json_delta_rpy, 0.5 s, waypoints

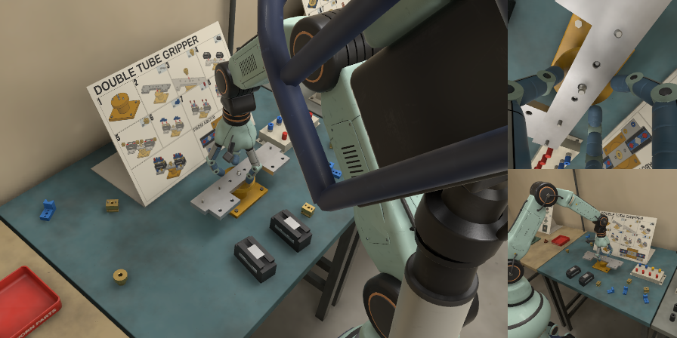R 463 -205 80, -3 -1 -100, 100 -2 -3, 52, tips 0 -44 147, 24 17 144, -23 17 144. Base. Camera -33 484 889, 39 -61 -69, -79 -60 8

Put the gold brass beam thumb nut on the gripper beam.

{"arm": {"position": {"x": 2.2, "y": 74.3, "z": 23.6}, "rotation": {"roll": 0.1, "pitch": -0.5, "yaw": 0.5}, "grip": 0.30, "thumb": {"thumb_x": 0.0, "thumb_y": 12.1, "thumb_z": -0.7}, "index": {"index_x": -1.3, "index_y": -3.8, "index_z": 1.8}, "middle": {"middle_x": -1.3, "middle_y": -2.9, "middle_z": 2.0}}, "base": {"forward": -0.1, "left": -0.1, "turn_left": 0.0}}
